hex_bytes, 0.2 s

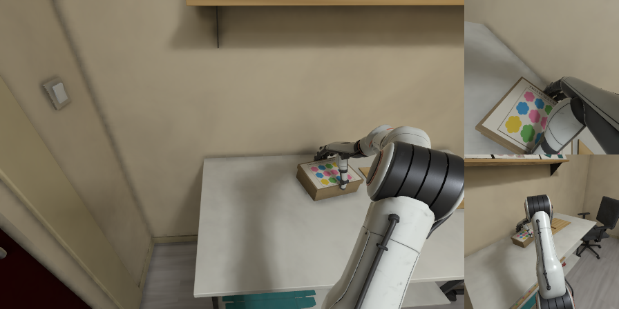R 427 618 690, 0 100 4, -26 -4 96, 136, tips 21 -24 170, 30 155 174, 7 154 175, -17 154 171, -40 146 146. Base. Camera 699, 0 60 80, 100 0 0

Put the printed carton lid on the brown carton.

7D6826812800800800000800800800800800800800800800800800800800800800800800800
